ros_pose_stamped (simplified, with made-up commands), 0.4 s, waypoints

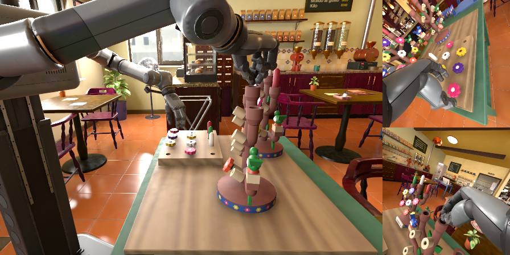R 744 96 324, 3 56 -83, 58 66 47, 0, tips 16 41 123, 24 52 124, 6 51 124, -13 41 61. L 365 389 85, 2 0 -100, -89 46 -1, 58, tips 17 -9 123, 27 -84 125, 6 -84 124, -13 -40 67. Base. Camera 825 -409 369, -41 86 -31, 91 42 -2
right_pose: {position: {x: 0.7442, y: 0.0962, z: 0.3243}, orientation: {x: -0.298, y: -0.909, z: -0.281, w: 0.076}}
right_gripper: {position: 0.0000}
right_thumb: {thumb_x: 0.0162, thumb_y: 0.0408, thumb_z: 0.1230}
right_index: {index_x: 0.0239, index_y: 0.0520, index_z: 0.1244}
right_middle: {middle_x: 0.0056, middle_y: 0.0510, middle_z: 0.1238}
right_ring: {ring_x: -0.0133, ring_y: 0.0414, ring_z: 0.0609}
left_pose: {position: {x: 0.3646, y: 0.3893, z: 0.0850}, orientation: {x: -0.519, y: 0.855, z: -0.003, w: 0.009}}
left_gripper: {position: 0.0584}
left_thumb: {thumb_x: 0.0170, thumb_y: -0.0092, thumb_z: 0.1235}
left_index: {index_x: 0.0269, index_y: -0.0841, index_z: 0.1250}
left_middle: {middle_x: 0.0056, middle_y: -0.0843, middle_z: 0.1244}
left_ring: {ring_x: -0.0131, ring_y: -0.0404, ring_z: 0.0668}
base: {forward: 0.0000, left: 0.0000, turn_left: 0.000}

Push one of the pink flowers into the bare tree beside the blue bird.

right_pose: {position: {x: 0.7446, y: 0.0965, z: 0.3239}, orientation: {x: -0.298, y: -0.909, z: -0.281, w: 0.076}}
right_thumb: {thumb_x: 0.0173, thumb_y: 0.0437, thumb_z: 0.1223}
right_index: {index_x: 0.0239, index_y: 0.0496, index_z: 0.1238}
right_middle: {middle_x: 0.0056, middle_y: 0.0502, middle_z: 0.1241}
right_ring: {ring_x: -0.0132, ring_y: 0.0412, ring_z: 0.0603}
left_pose: {position: {x: 0.3649, y: 0.3909, z: 0.0582}, orientation: {x: -0.521, y: 0.853, z: 0.000, w: 0.009}}
left_gripper: {position: 0.0436}
left_thumb: {thumb_x: 0.0170, thumb_y: -0.0174, thumb_z: 0.1235}
left_index: {index_x: 0.0267, index_y: -0.0762, index_z: 0.1250}
left_middle: {middle_x: 0.0056, middle_y: -0.0746, middle_z: 0.1245}
left_ring: {ring_x: -0.0131, ring_y: -0.0404, ring_z: 0.0669}
